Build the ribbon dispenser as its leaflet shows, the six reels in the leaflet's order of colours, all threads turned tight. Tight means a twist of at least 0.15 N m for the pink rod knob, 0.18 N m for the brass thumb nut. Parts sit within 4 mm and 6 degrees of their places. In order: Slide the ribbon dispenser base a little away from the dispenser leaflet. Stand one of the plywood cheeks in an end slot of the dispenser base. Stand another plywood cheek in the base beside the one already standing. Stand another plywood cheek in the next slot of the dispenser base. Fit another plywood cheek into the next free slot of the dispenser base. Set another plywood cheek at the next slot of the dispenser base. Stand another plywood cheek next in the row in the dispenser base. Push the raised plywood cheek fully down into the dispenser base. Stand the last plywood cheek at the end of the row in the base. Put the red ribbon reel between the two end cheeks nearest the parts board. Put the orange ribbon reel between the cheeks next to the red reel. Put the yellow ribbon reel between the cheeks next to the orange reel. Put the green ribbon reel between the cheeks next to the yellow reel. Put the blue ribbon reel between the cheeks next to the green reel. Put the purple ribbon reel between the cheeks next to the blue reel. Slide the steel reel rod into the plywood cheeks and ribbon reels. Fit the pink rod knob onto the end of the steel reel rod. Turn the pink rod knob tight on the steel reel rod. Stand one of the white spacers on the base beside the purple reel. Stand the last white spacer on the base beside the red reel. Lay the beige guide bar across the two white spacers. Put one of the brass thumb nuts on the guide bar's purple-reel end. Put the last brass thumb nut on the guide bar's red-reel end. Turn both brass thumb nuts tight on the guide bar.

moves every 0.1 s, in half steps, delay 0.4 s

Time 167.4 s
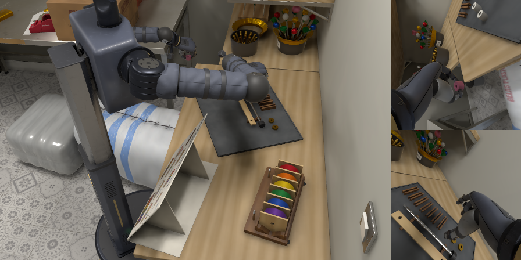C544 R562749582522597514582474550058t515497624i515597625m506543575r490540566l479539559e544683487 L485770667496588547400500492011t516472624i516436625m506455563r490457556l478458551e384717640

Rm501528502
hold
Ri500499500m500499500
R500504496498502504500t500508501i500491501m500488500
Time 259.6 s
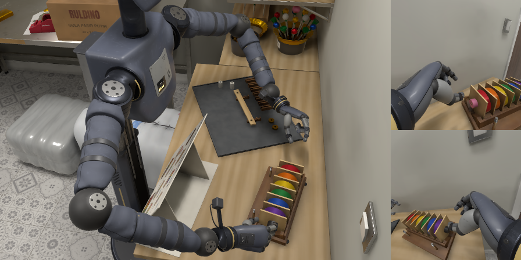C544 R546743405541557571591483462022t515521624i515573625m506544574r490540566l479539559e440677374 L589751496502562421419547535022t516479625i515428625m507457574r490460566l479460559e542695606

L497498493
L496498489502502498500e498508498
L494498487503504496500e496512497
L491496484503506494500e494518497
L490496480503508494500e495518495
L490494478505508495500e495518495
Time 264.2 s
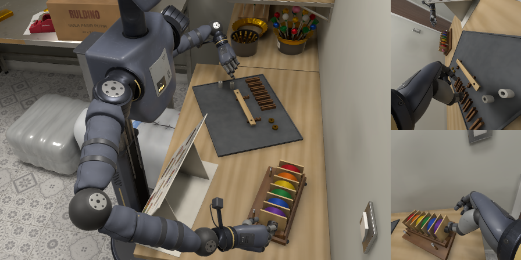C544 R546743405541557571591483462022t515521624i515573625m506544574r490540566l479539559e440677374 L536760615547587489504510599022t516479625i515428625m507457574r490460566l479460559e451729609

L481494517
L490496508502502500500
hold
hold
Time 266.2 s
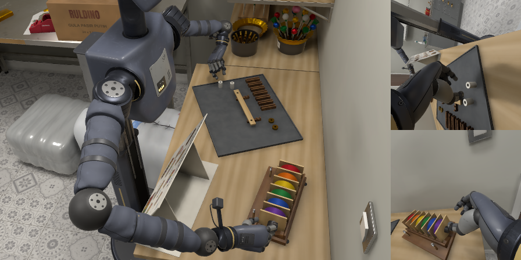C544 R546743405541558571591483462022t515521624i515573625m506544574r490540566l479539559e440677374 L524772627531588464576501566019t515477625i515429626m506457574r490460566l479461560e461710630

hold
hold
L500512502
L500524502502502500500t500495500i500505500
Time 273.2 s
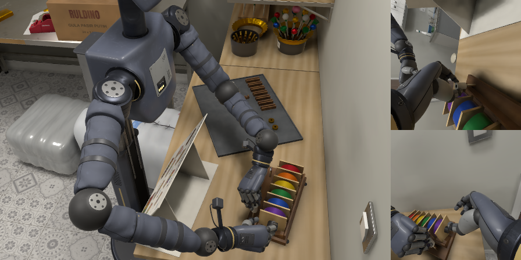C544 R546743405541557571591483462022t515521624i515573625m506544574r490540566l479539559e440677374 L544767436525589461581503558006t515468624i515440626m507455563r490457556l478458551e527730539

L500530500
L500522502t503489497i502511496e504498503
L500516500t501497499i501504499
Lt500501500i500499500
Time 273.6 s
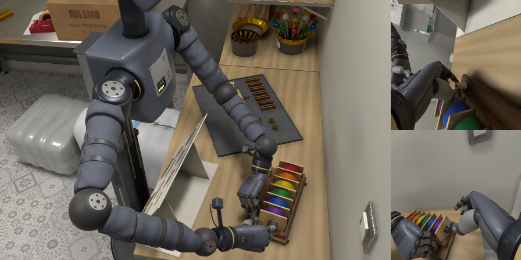C544 R546743405541557571591483462022t515521624i515573625m506544574r490540566l479539559e440677374 L544774436525589461581503558006t515468624i515440626m507455563r490457556l478458551e525731539

Lt499502500i499498500
L502498500t499503500i499497500
L502484500t499505500i499496500
L502464502t499506500i500495499m500500502r500501502l500501501
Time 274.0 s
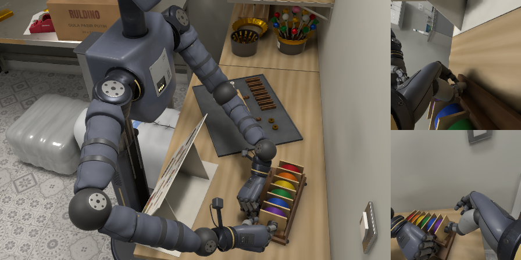C544 R546743405541557571591483462022t515521624i515573625m506544574r490540566l479539559e440677374 L543778436525589461581503558006t516469624i516439626m507455563r490457556l478458551e525731539

L502440511500498500500t499511500i500493499m500503504r500504503l500500503
L501430527t499507501i500495500m500501507r500501505l500501504
L498450565500494500500t500502500m500500506r500501504
L494482607500490502500m500500506r500500507l501502505
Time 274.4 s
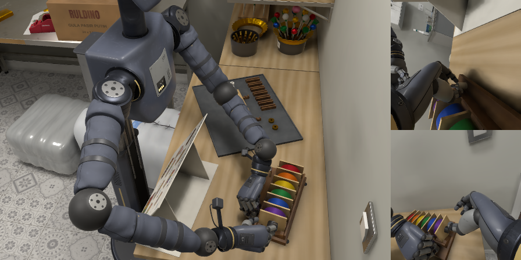C544 R546743405541557571591483462022t515521624i515573625m506544574r490540566l479539559e440677374 L543776436525589461581503558011t516471624i515435626m507455563r490457556l478458551e525731539

L493500633500488502500t500498500m500500502r500501505l501502503
L496500640500488500500m499500502r500500504l501501503
L496502640502488500500m499500502
L494502637502488500500r500500501l500500502
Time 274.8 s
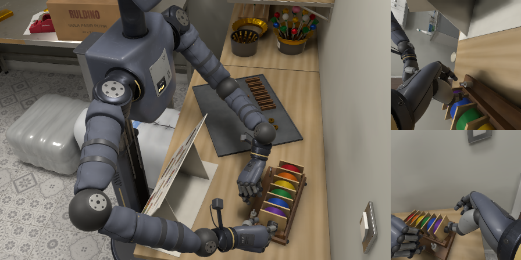C544 R546744404541557571591483462022t515521624i515573625m506544574r490540566l479539559e440677374 L543765445526589462579503561021t515479624i515429626m507457570r490459561l478459555e528731547

L494502637502486500500m500499502l500500501
L494502639500486500500
L494502639500488500500m500499501
L494502637502488500500e449438627
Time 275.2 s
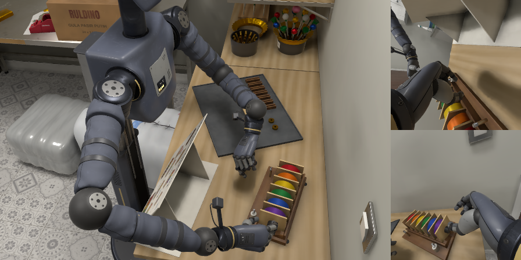C544 R546743405541557571591483462022t515521624i515573625m506544574r490540566l479539559e440677374 L542765475530589465573503568019t515477624i515429626m506457573r490459566l479461559e524734575

L496500636502488500500e448420622
L494500635502488498500e451396617
L494502637500488498500e459372608
L495502633500488500500
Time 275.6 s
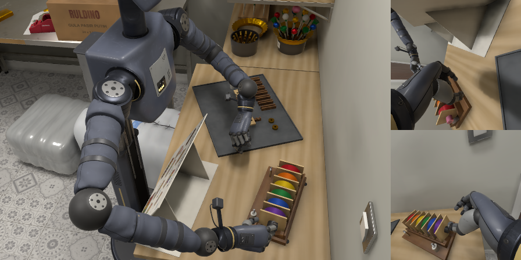C544 R546743405541557571591483462022t515521624i515573625m506544574r490540566l479539559e440677374 L541765504533589467566503575020t515477624i515429626m506456574r490460566l478461560e515727605

L499500602502490500500
L499500567502494500500
L499502549500494500500
L499502547
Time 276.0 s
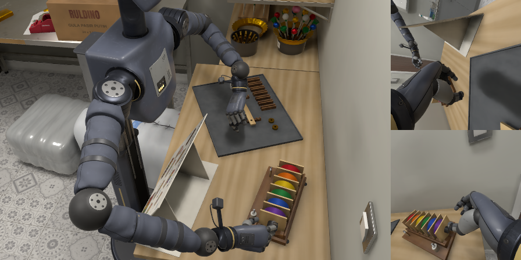C544 R546744405541557571591483462022t515521624i515573625m506544574r490540566l479539559e440677374 L540765534537588471559502580020t515477624i515429626m506456574r490460566l478461560e504705630

L497500546500496500500
L497500548500496500500e542410492
Re502496498 L498502551502496500500e533422488
L500500551502496498500
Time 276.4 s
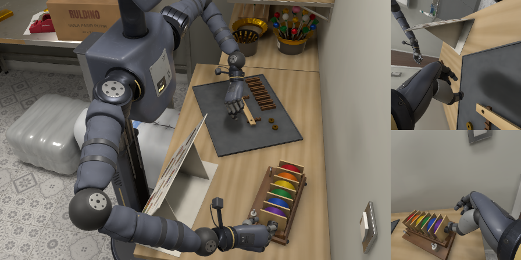C544 R546743405541557571591483462022t515521624i515573625m506544574r490540566l479539559e440677374 L540765548538588473555502584020t515477624i515429626m506456574r490460566l478461560e504682639

L501498549500494498500
L497498550500494500500
L497500550500496500500
L498500551500496500500
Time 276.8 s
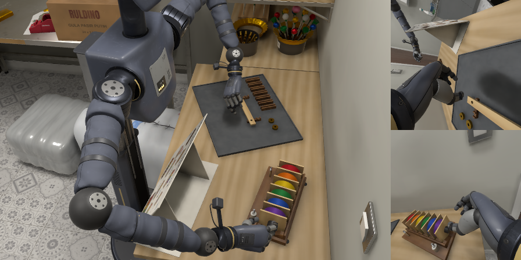C544 R546744405541558571591483462022t515521624i515573625m506544574r490540566l479539559e440677374 L539765559539589475553501585020t515477624i515429626m506456574r490460566l478461560e511664637

L498500553500496500500
L496500552500494500500
L496502552500494500500
L496502554502496500500
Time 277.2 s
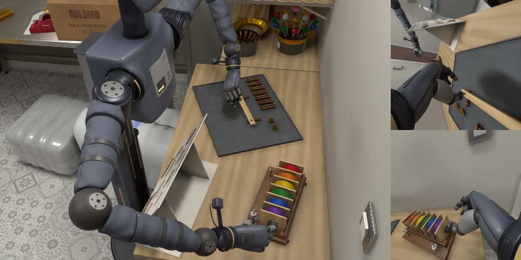C544 R546743405541557571591483462022t515521624i515573625m506544574r490540566l479539559e440677374 L539765569540588476549501587020t515477624i515429626m506456574r490460566l478461560e509657638

L496500573502494500500
L496500597500490500500
L496500615500488500500e434506514
L494500625500488500500e435516512
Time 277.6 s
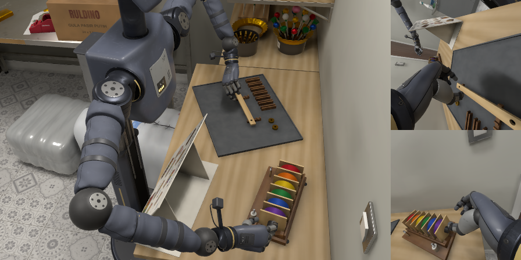C544 R546743405541557571591483462022t515521624i515573625m506544574r490540566l479539559e440677374 L539765581541588478546501589020t515477624i515429626m506456574r490460566l478461560e501656640

L495506623500490500500e441524509
L496524605502490500500e466536506
L499538579502492500500e483544505
Re500496500 L500544545e493548503
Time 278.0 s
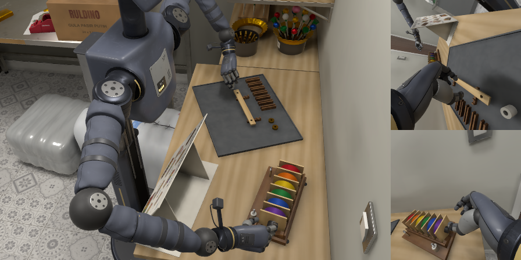C544 R546743405541557571591483462022t515521624i515573625m506544574r490540566l479539559e440677374 L538764602543588481540501592020t515477624i515429626m506456574r490460566l478461560e490655643

Re502500500 L501538518e498540502
L501524506e494528499
L500508502
hold
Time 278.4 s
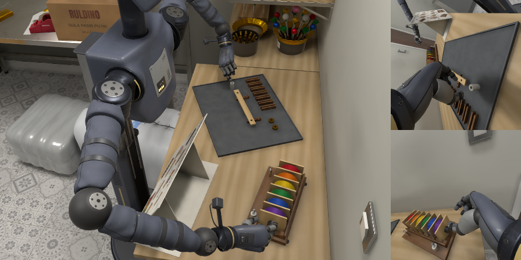C544 R546743405541557571591483462022t515521624i515573625m506544574r490540566l479539559e440677374 L537770623544588484534501594020t515477624i515429626m506456574r490460566l478461560e481663644

hold
hold
L500504500500492500500
L500508498500482500500e478510500
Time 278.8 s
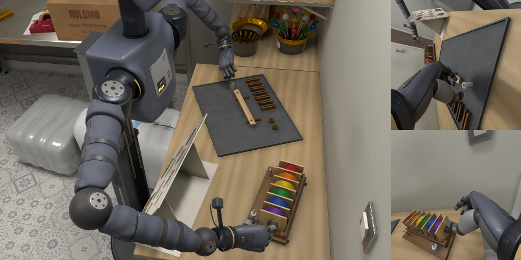C544 R546743405541558571591483462022t515521624i515573625m506544574r490540566l479539559e440677374 L537774624544588484534500594020t515477624i515429626m506456574r490460566l478461560e481669644

L499516496500472500500e462522499
L499520496500468498500e452532497
L498514498500478498500e450536495
Le453538491
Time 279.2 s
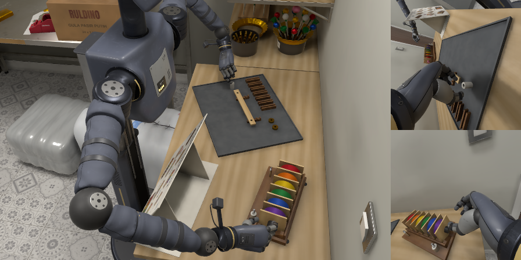C544 R546743405541558571591483462022t515521624i515573625m506544574r490540566l479539559e440677374 L537775624544588486530500595020t515477624i515429626m506456574r490460566l478461560e480669644

Re498502500 L500500500e459540490
Le463542489
Lt500498500i500503500e466542487
L500508500t500495500i500506500e472544485
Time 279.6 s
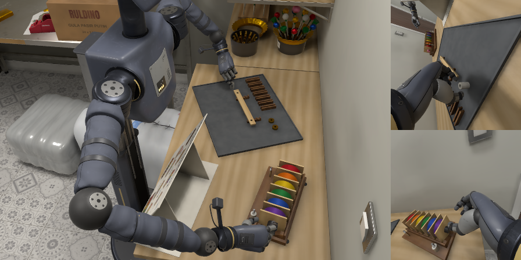C544 R546743405541557571591483462022t515521624i515573625m506544574r490540566l479539559e440677374 L537778624547588494513500599020t515477624i515429626m506456574r490460566l478461560e471675644

L500522500t500495500i500506500e488540488
L500522500t500495500i500506500
Lt500495500i501506500
Lt500496500i501507500
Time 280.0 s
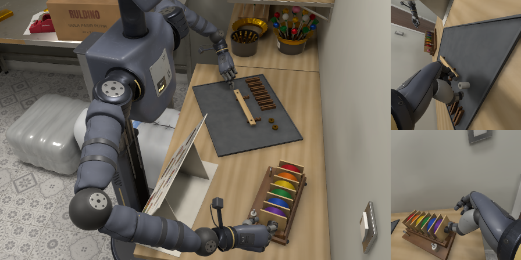C544 R546743405541557571591483462022t515521624i515573625m506544574r490540566l479539559e440677374 L538778624547588494513500599018t515476624i515430626m506456574r490460566l478461560e463683641

L500498500500498500500t500496500i501507500
Lt500497499i500505499
Lt501491497i501509496m500500498r500500498l501500498
Lt501485495i502513494m500500497r500500497
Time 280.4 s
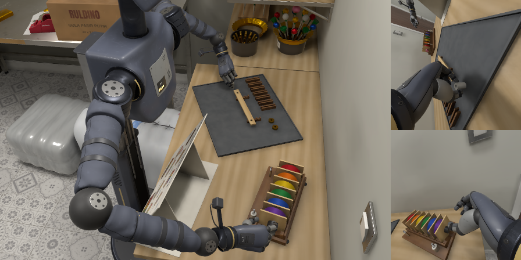C544 R546743405541558571591483462022t515521624i515573625m506544574r490540566l479539559e440677374 L538782624547588494513500599009t515470625i516437626m506456574r490460566l478461560e461689640

Lt501484495i502513495l501500497
L500488500m500500497r500500497
L500472498t502488497i501510497m500500497r500500497l501500497
L501458482500504500500t502493498i501506498m500500497r500500497
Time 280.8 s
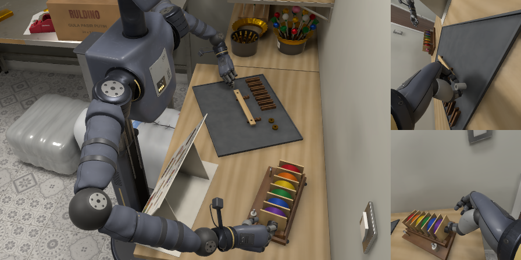C544 R546743405541557571591483462022t515521624i515573625m506544574r490540566l479539559e440677374 L537781624547588494512500599007t515470624i516440625m506456573r490460565l479461559e461689640

L508450461500508500500i501505499m500500497r500500497l500500498
L514456425500514500500m500500497l500499498
L523470390500520500500m500500497r500499498
L527480371500522500500t502494499i501507498l500499499
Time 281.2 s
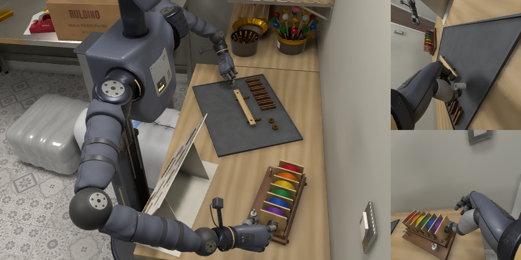C544 R546743405541558571591483462022t515521624i515573625m506544574r490540566l479539559e440677374 L538778623547588494512500599006t514469624i516440625m506456570r490460561l479461555e460687640

L527484369500522500500l500499499
L527482369498524500500t501492498i501509497m500500499r499499499e602470511
L527480371498524500500t501490497i501510497m500500498l500499499e636452504
L525482370500524502500t501488497i501511497m500499498r500499498l500499499e655450489
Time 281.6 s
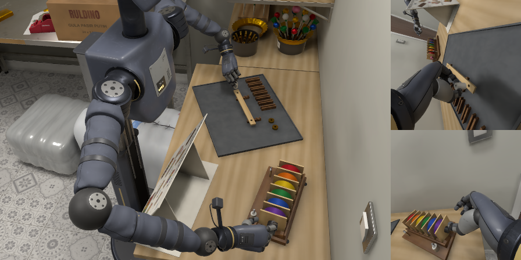C544 R546743405541557571591483462022t515521624i515573625m506544574r490540566l479539559e440677374 L541770605546588489524499597006t515469624i516439626m506456566r490460559l479460553e463681642

L525484368500524500500t502487496i502512496e650468474
L526482366498524500500t502486496i502513495r500499499e636488459
Re500502502 L526480366498522500500i502514495m500500499r499499499l500500499e624506450
L525480368498522500500e618510437
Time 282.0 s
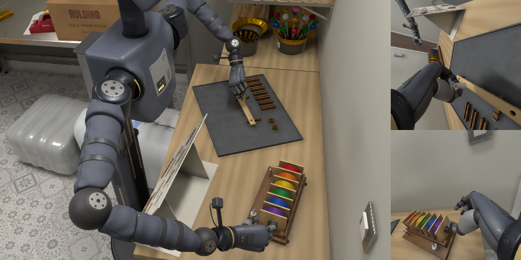C544 R546743405541558571591483462022t515521624i515573625m506544574r490540566l479539559e440677374 L547766577543588482540499592006t515469624i516440625m506456564r490459558l478459552e485674644

L523484368498524500500t502485496i502513496r500499499e616510424
L529480369500524498500e613508410
L527482369500524500500t502487496i502512496e605506400
L527482369500524500500t501491497i501510497
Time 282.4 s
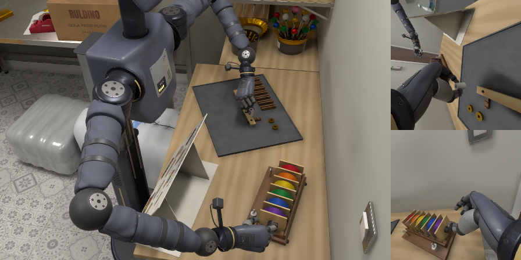C544 R546744405541558571591483462022t515521624i515573625m506544574r490540566l479539559e440677374 L552762548539588474555500584006t515469624i516441625m506455563r490458556l478458551e515671636

L527482369498522500500t501494498i501507498
L524484372500522500500m500500501r500500501l501500501e569508385
L524486376500522500500e556508387
L521502390498516498500
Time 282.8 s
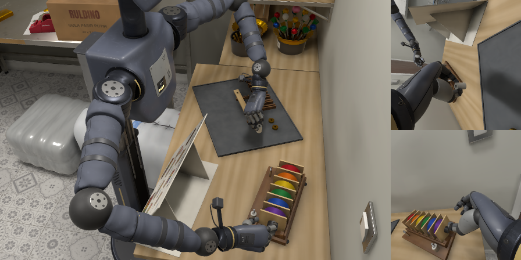C544 R546743405541558571591483462022t515521624i515573625m506544574r490540566l479539559e440677374 L558759520534588468569500572006t515468624i516440626m506455563r490457556l478458551e539672617

L515528411t501492498
L509538445500502500500t501491498i501509497
L505536474t501489498i501510497
L503522493i502510497m500500499r500500499
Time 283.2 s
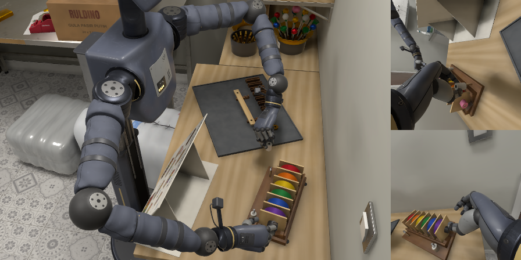C544 R546743405541558571591483462022t515521624i515573625m506544574r490540566l479539559e440677374 L563756492528589463580500560007t515469624i516440626m506455564r490457557l479458551e554674593

L500510500t501493498i501506498
Lm500500501r499500500
Lr500500501
Ll500501501
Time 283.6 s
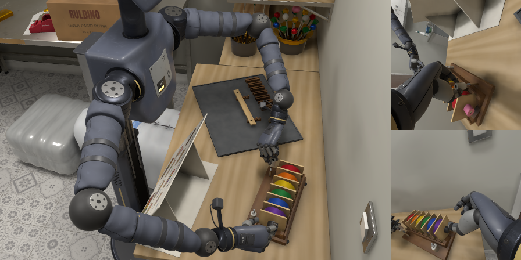C544 R546744405541557571591483462022t515521624i515573625m506544574r490540566l479539559e440677374 L565763482527589463581500559007t515469624i516440625m506455564r490457557l479458552e558681579

hold
hold
L498504500496502499500
L494508499494502499500
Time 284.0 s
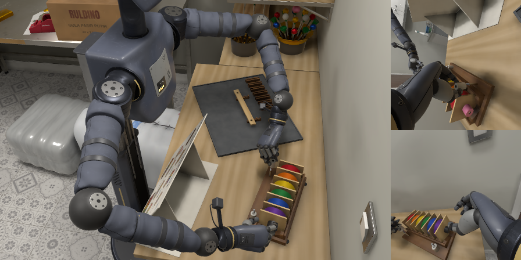C544 R546743405541557571591483462022t515521624i515573625m506544574r490540566l479539559e440677374 L565764482527588462581500559007t515469624i516440625m506455564r490457557l479458552e557682579

L496512499
L498516500498500500500
L500526500498500500500e497518493
L500534500e498518491
L500542500
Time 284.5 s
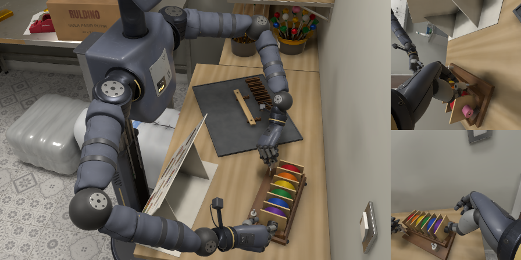C544 R546743405541557571591483462022t515521624i515573625m506544574r490540566l479539559e440677374 L564764481528588460581501558007t515469624i516440625m506455564r490457558l478459552e557684580

L498546500m500501501
L500538500r500501500
L500528502t501495499i500505499
L500514500t500499500i500502500m500499500r499500500
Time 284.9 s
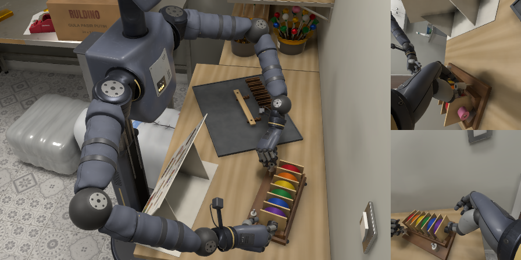C544 R546743405541557571591483462022t515521624i515573625m506544574r490540566l479539559e440677374 L564769481528587459581502558007t515469624i516440625m506455564r490457558l478459552e556687579

L500506500t500501500i500499500m500499499r500499500
Lt500502500i500498500
L500498500t500504500i500497499
L500484500t500505500i500496499
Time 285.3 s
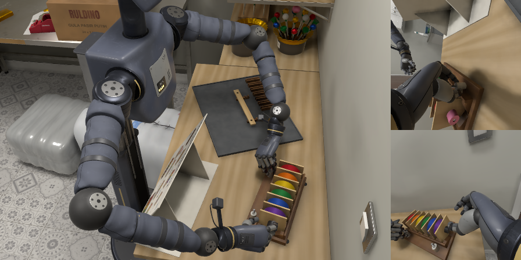C544 R546743405541558571591483462022t515521624i515573625m506544574r490540566l479539559e440677374 L564778481528587459581501558006t515469624i515439625m506456565r490458558l478459552e555694577

L500468500t499508500i500494500m500500502r500502503l500500502
L502442502t498507500m500503505r500502504e513452509
L497424506t499504500m500501504r500501503l501502505
L488432522t500499500m500500506r500500502l501501504
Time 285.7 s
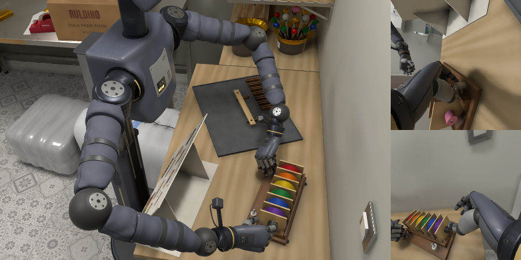C544 R546743405541557571591483462022t515521624i515573625m506544574r490540566l479539559e440677374 L564778481528587459581501558009t516470624i515437626m507455564r490457558l478459552e555694577

L474458538m500500503r500500502l500501504
L474482540m500500502l500500502
L479496533m500500502r499500502l500500502
L488504518r499500502
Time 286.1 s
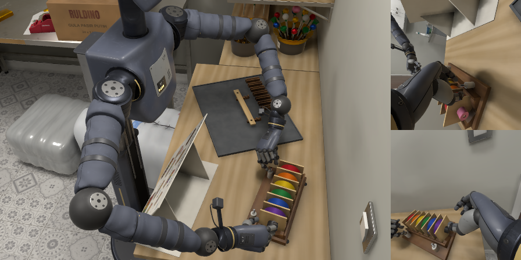C544 R546743405541557571591483462022t515521624i515573625m506544574r490540566l479539559e440677374 L564767482528587459581501558019t515478624i515431626m507457568r490459561l478460555e557685580

Lm500500502
Lm500500502r500500502
hold
Lr500501501
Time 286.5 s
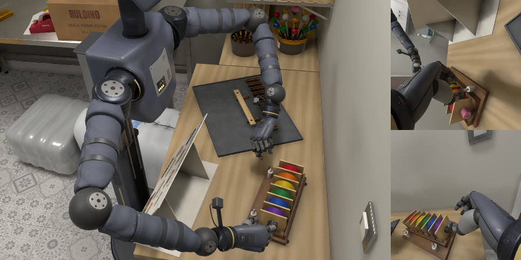C544 R546743405541557571591483462022t515521624i515573625m506544574r490540566l479539559e440677374 L559761489528587459581501558017t515476624i515431626m507457571r490459563l479461559e555680588

B491500503
B475500508
B460499517
R485492505498500498500 B454499523
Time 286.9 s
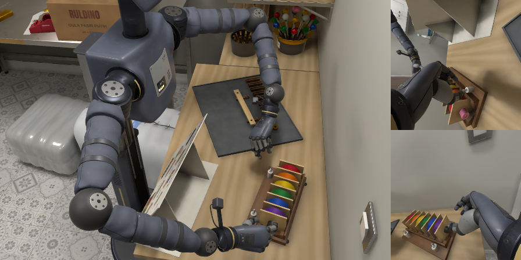C544 R546743405541557571591483462022t515521624i515573625m506544574r490540566l479539559e440677374 L559762490528587459581501558017t515476624i515431626m507457574r490459566l478461560e555680589

R486490509 L486492509 B456498522
R495496503 B466499517
B482499511
B496499508
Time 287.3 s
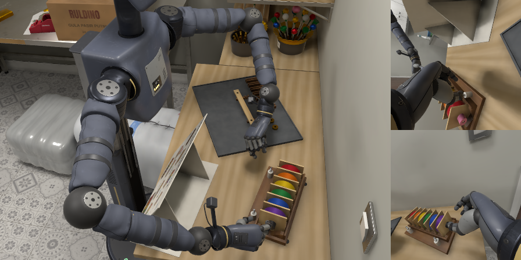C544 R541745408540558572591484462022t515521624i515573625m506544574r490540566l479539559e433677377 L552763493527587460581502559017t515476624i515431626m507457574r490460566l478461560e546680593

B501499513
B501499522
R496494507 B500499534
L491496508 B500499546
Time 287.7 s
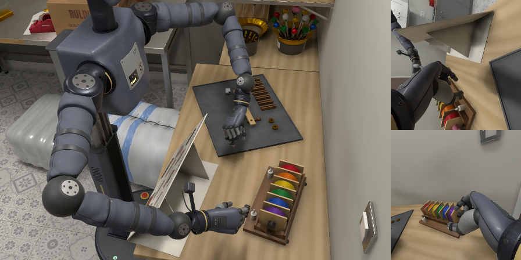C544 R528742419537558572593482467022t515521624i515573625m506544574r490540566l479539559e425677381 L536761505531587460578501563017t515476624i515431626m507457574r490460566l478461560e528680602

B500499556
L504502501 B500499564
R506504500 L504502500 B500499570
R502502501500498500500 B500499575
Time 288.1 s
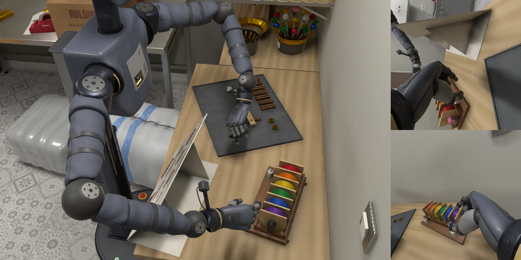C544 R537744425532558575595483473022t515521624i515573625m506544574r490540566l479539559e435677382 L539762511532587463574501568017t515476624i515431626m507457574r490460566l478461560e523680609

R496498503 B500499578
B499499580
B499499580
L500500500 B500499577
